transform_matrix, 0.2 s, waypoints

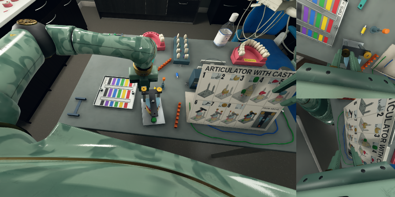R 368 -304 306, 0 1 -100, 96 27 0, 32. L 405 119 135, 0 1 -100, 34 -94 -1, 24. Base. Head 15 60. Camera 102 17 592, 48 13 -87, 26 -97 0
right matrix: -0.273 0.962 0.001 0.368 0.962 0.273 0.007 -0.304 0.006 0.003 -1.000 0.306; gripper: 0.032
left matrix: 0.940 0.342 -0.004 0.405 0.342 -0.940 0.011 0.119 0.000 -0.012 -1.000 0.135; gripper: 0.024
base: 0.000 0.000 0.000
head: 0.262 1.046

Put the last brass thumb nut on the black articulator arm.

right matrix: -0.266 0.964 -0.002 0.368 0.964 0.266 -0.002 -0.312 -0.001 -0.002 -1.000 0.305
left matrix: 0.940 0.341 -0.004 0.405 0.341 -0.940 0.011 0.118 0.000 -0.012 -1.000 0.135; gripper: 0.018
head: 0.261 1.045
